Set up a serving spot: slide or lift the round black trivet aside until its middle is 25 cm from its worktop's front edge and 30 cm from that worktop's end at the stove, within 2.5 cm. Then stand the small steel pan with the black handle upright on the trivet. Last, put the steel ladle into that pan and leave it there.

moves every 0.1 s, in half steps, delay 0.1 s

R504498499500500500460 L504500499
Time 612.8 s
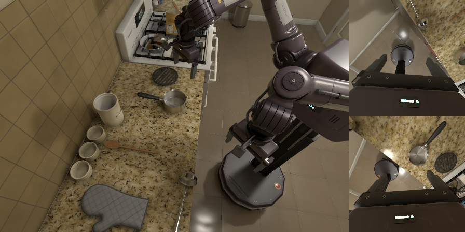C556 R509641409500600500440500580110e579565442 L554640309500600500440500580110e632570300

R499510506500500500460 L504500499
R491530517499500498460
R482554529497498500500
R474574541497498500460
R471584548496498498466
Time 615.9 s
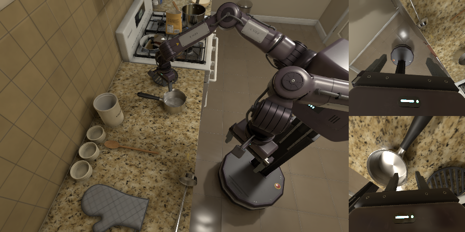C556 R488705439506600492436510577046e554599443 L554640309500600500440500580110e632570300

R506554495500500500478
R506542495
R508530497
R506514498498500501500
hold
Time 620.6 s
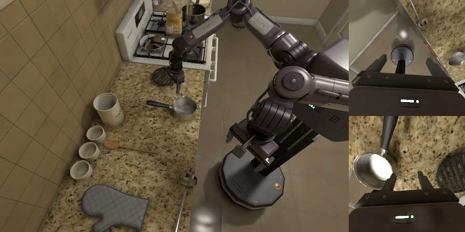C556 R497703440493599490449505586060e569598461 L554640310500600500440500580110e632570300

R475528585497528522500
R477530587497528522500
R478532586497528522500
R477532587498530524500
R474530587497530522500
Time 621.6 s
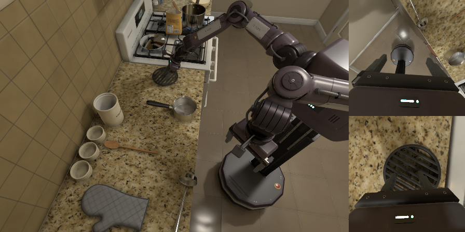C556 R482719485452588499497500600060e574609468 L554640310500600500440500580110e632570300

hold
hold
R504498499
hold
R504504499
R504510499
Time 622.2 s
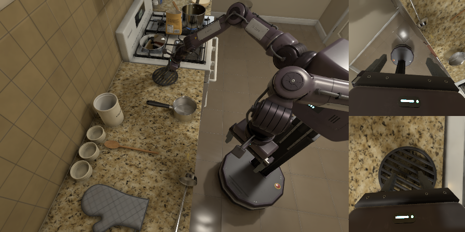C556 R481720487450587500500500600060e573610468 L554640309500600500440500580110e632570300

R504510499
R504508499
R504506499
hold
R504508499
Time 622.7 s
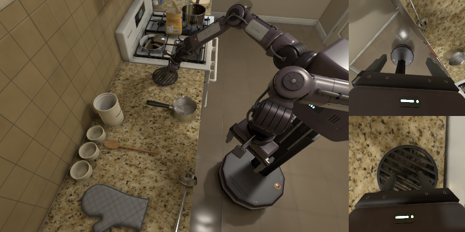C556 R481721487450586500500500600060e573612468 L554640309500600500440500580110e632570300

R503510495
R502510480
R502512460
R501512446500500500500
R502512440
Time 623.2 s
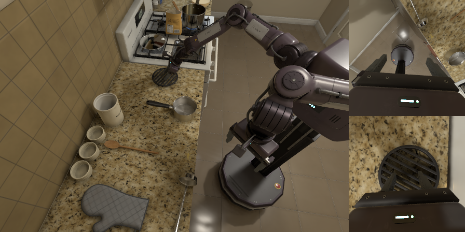C556 R481721483449586500500500600060e573612468 L555640310500600500440500580110e631570301

R502512440
R502512440
R503512442
R503512442
R503512442
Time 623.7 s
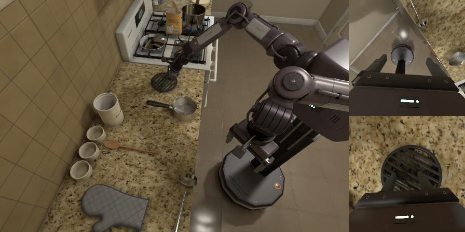C556 R480721469449586500500500600060e573611468 L554640309500600500440500580110e631570301

R503512442
R503512442
R503512442
R503512442
R503514442
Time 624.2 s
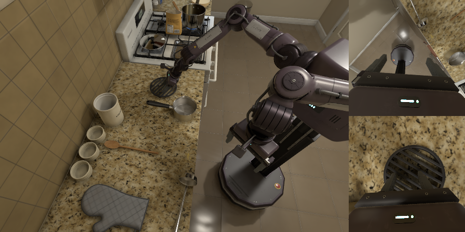C556 R479721455449586500501500600060e572613468 L554640309500600500440500580110e631570301

R503512442
R504512441
R504512446500498497500
R504512454
R505512471
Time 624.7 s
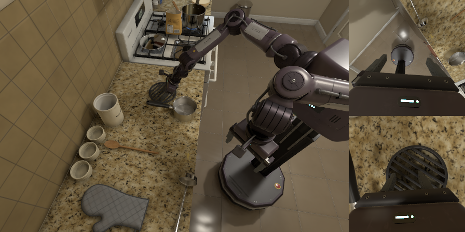C556 R478721442449586500500500600060e571617467 L554640309500600500440500580110e631570301

hold
hold
hold
R507512492
R508514484
R506514472
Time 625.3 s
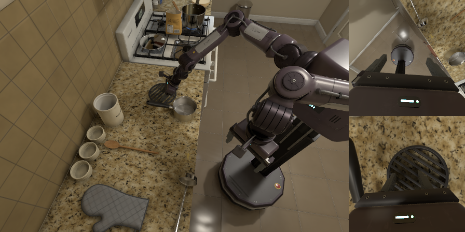C556 R478721440449586500500500600060e570618467 L554640309500600500440500580110e631570301

R504514466
R506514465
R505514468 L502500499
R506514472
R508514481
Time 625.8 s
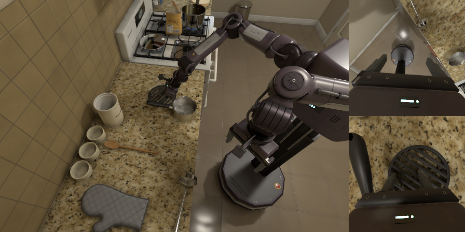C556 R478721434449586500500500600060e569621466 L554640309500600500440500580110e631570301

hold
hold
hold
R506484495
R513466490500496497486
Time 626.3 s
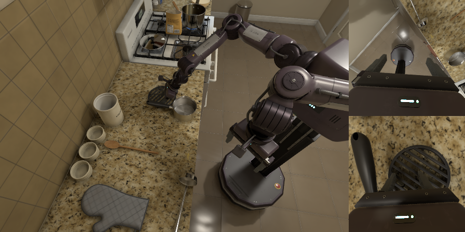C556 R478721432449586500500500600060e569622466 L554640310500600500440500580110e631570301

R520438484503492498500
R539424475503488495500
R552418469505482493500
R563426464507476492500 L509500498
R571444457508472491500
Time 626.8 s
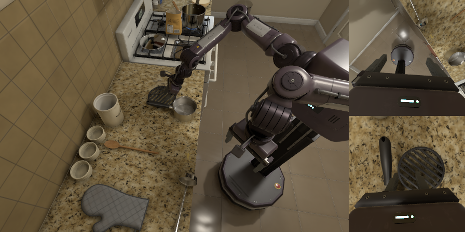C556 R485706427453588498491498600046e573611468 L554639310500600500440500580110e632570301

R576462451509470488500
R581478447510470487500
R582492449510468487500 L503500500
R582500449509468488500
R583504450509470488500
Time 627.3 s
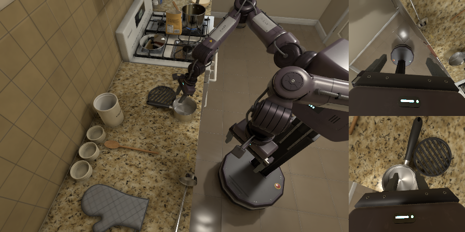C556 R505697414463593494463492592046e577603469 L554640309500600500440500580110e631570301

R580506453510470490500
R572510456508472491500
R555508467505480493500
R538506478503486495500
R521502488502492496500
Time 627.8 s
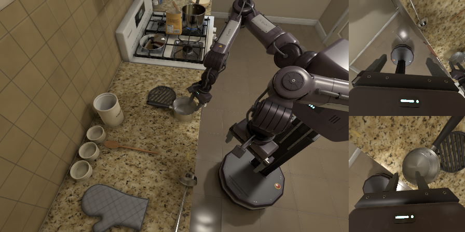C556 R525699402473596493440489579046e575606469 L554640309500600500440500580110e632570301

hold
hold
hold
R497516500
R492534499
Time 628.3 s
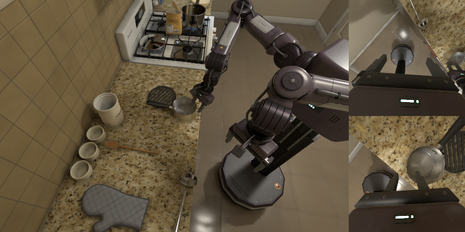C556 R527700401475596492437490577046e575607469 L554640310500600500440500580110e631570301

R489546499
R488552497
R488554497
R489552499500502500478
R490540497
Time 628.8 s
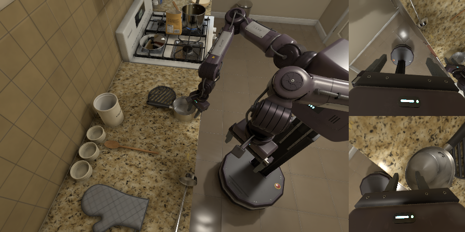C556 R523714400475597493437490577046e571616467 L554640310500600500440500580110e631570301

R494530499
R499514498
hold
hold
R503498500500500503476
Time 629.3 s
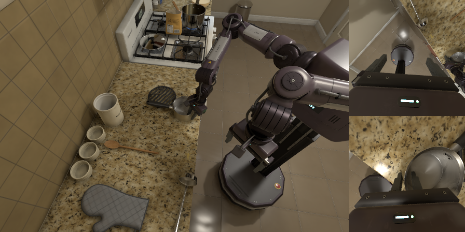C556 R521720400475597493438490578024e569621465 L554640309500600500440500580110e632570301

R503498500
R503498500500500500500
hold
R503494500
R503480500
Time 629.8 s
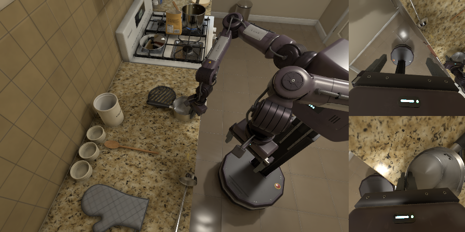C556 R521720400475597492438490578007e569621466 L554640310500600500440500580110e632570301

R503464500
R503458500
R503460500
R503474500
hold
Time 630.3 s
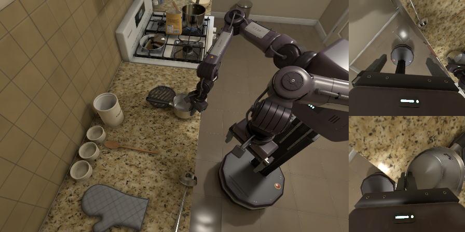C556 R521712400475597492438490578007e570617466 L554640309500600500440500580110e632570301

R503496500
hold
R500494503502500503500
R485492514
R468488527
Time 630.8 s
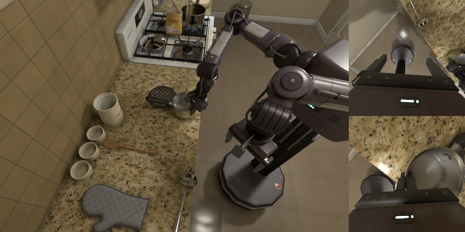C556 R521712400475597492438490577007e570616467 L554640310500600500440500580110e632570301

R447488546
R433488557
R427488565502500503500
R424490565
R425492564
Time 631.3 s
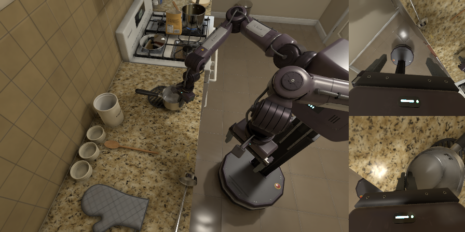C556 R503710414475597492437490577007e571614467 L554640310500600500440500580110e632570301

R428494561
R441502551
R460512536
R480520520
R495526507501500502535
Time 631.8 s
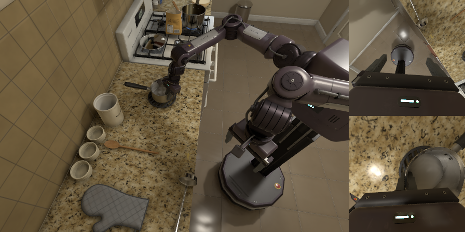C556 R486712428475597492437490577007e568622465 L554640310500600500440500580110e632570300

R503518500
hold
hold
hold
hold
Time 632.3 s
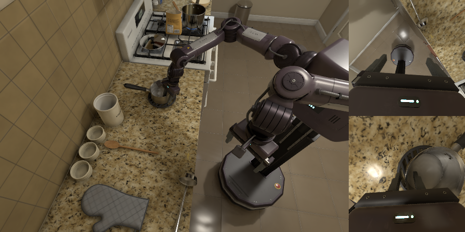C556 R486715428475597493437490577041e567625464 L554640309500600500440500580110e632570300

hold
hold
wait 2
R511474501
R517450502500500500540
R523426497498500501540
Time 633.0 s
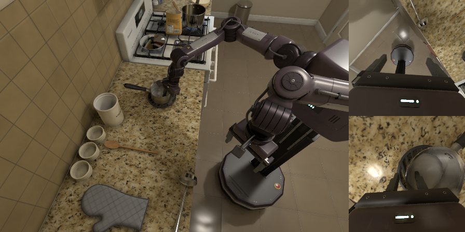C556 R486714428475597493437489577042e568623465 L554640309500600500440500580110e632570300

R530418484497496502540
R532440447494490502540
R531474410491486502540
R526492393490484503540
R526498393490482503540
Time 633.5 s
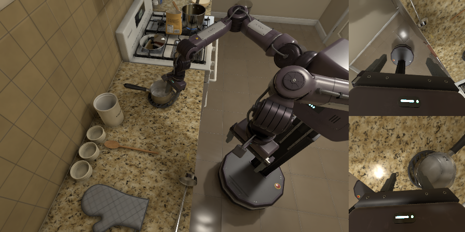C556 R493698417474596487433492573068e571614467 L555639310500600500440500580110e632570300

R527498392490482503528
R529498394490482503500
R529498394490482503500
R530500393490482503500
R527498392490482503500e473554463
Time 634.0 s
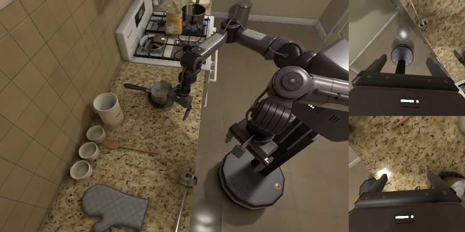C556 R500699388475593474421496562110e566627462 L554640310500600500440500580110e632570301

R527500392490482503500e473552455
R527498392490484503500
R530500395490484503500
R529500394489482506500
R529500394489482506500
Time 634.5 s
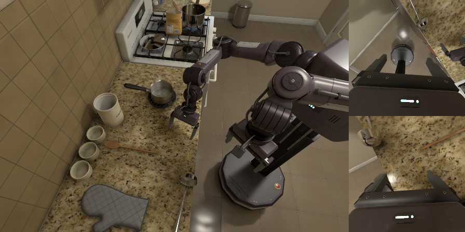C556 R507699358478589461412499548110e559642450 L554640309500600500440500580110e632570300

R529502394490482503500
R528504397490484503500
R528504399490484503500
R526504406490484503500
R520500428492488503500
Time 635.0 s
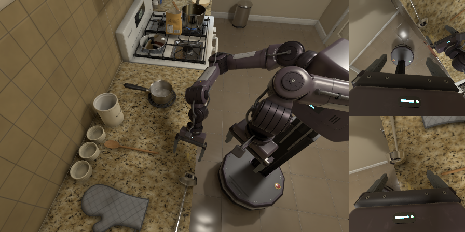C556 R514700329482584449406500533110e554652433 L554640309500600500440500580110e632570301

R516500452496492501500
R510498477
R505500493498500501500
hold
R504498502
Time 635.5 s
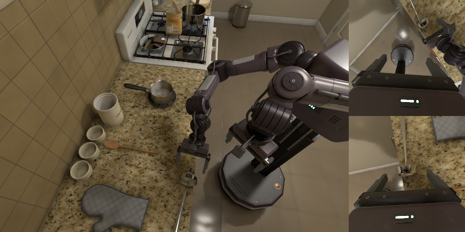C556 R517701317485582445404500527110e553655425 L554640309500600500440500580110e632570301

R504500499
R501512492
R499526486
R497538480
R497544477
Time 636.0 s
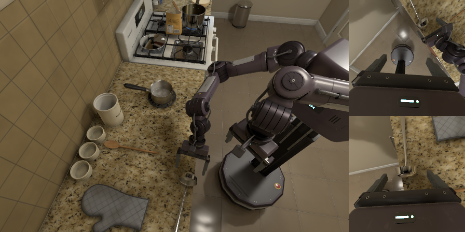C556 R517704316485582445404500527110e554656424 L554640309500600500440500580110e632570301

R496546475
R497542477500500500488
R498534481
R499526486
R502512493
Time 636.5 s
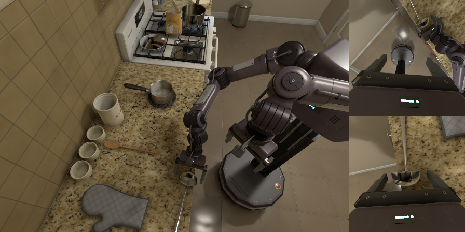C556 R515716310485582445404500527110e555661418 L554640309500600500440500580110e632570301

hold
hold
R503498500500500500460
R503498500500500500460
R503498500501500502460
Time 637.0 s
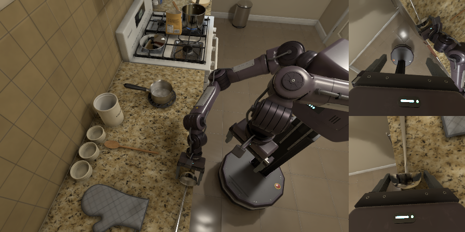C556 R515718309485582445404500527084e555661417 L554640310500600500440500580110e632570301

R503498500501500502490
R503496500500500500490
R503486500500500500490
R502476499
R502480499
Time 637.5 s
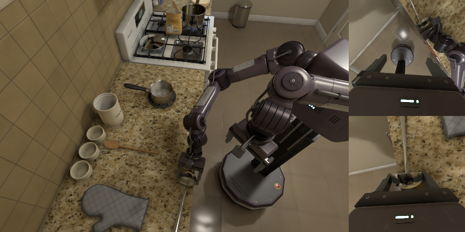C556 R515717309485582445404500527080e555661417 L554640309500600500440500580110e632570301

hold
hold
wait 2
R504496499
R504496499498500501500
hold
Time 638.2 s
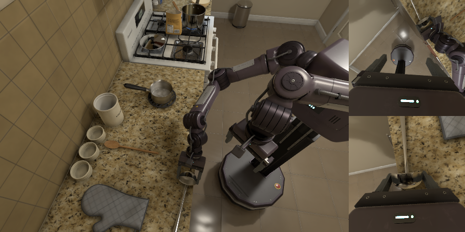C556 R515715309485582445404500527080e555660417 L554640309500600500440500580110e632570301

hold
R496496524500496500500
R490496549500492500500
R484496574498488501500
R481498589500486500500
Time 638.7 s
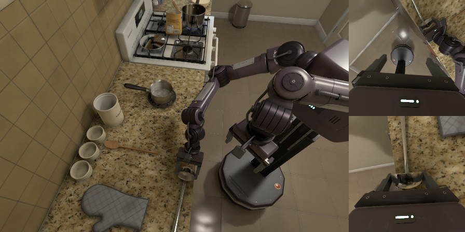C556 R513715316487582444403500523080e555659421 L554640309500600500440500580110e632570301

R477498594500484500500
R479498593500484500500e501468553
R477498591500484500500
R477496591500484500500
R479498593500484500500
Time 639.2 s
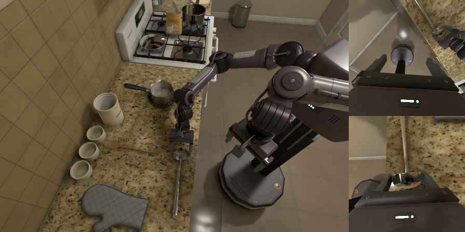C556 R506715341496582443400500507080e556652438 L554640310500600500440500580110e632570301

R477498594500486500500
R478496588500486500500
R483500579500486500500
R489510551
R497518525500496500530
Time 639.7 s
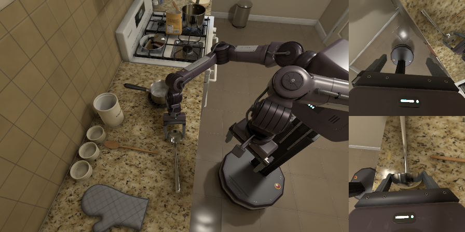C556 R499715365504582443400500494080e558645446 L554640310500600500440500580110e632570301

R502512509
R503502500
hold
hold
hold
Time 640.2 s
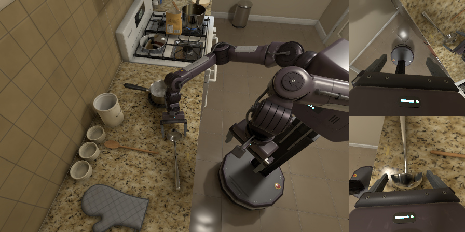C556 R499718367505582443400500492110e558645446 L554640309500600500440500580110e632570300

hold
hold
hold
R503476508
R502452516501500502460
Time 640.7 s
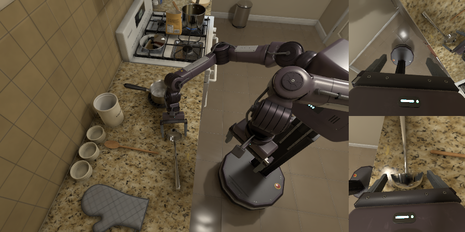C556 R499718367505582443400500492110e558645446 L554640309500600500440500580110e632570301

R503426520501500502460
R505416513506500501460
R507434474516500500500e474482470
R507462428524498502460e452488429
R509484401530498502463e445488403
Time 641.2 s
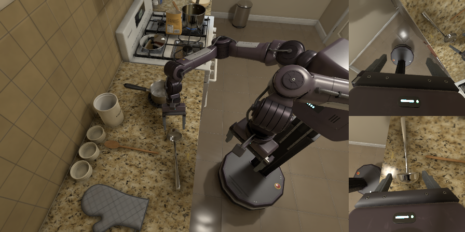C556 R499700366504586449400500493075e557638448 L554639310500600500440500580110e632570300

R510496399530500502500e447482389
R510506403530500502500e454474379
R511518410530498502500e463462372
R510534419526498505500e475468370
R507544431522500503500e492474379
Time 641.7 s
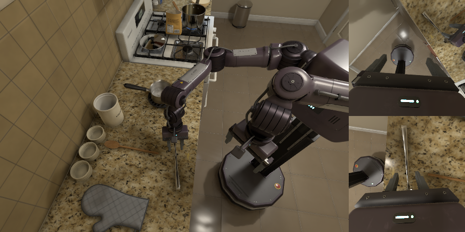C556 R501703339503597475400500491046e544632419 L554640309500600500440500580110e632570300

R507540451517500502500e500480403
R504526469510500503500e503490429
R505514486504500502500e503498462
hold
hold
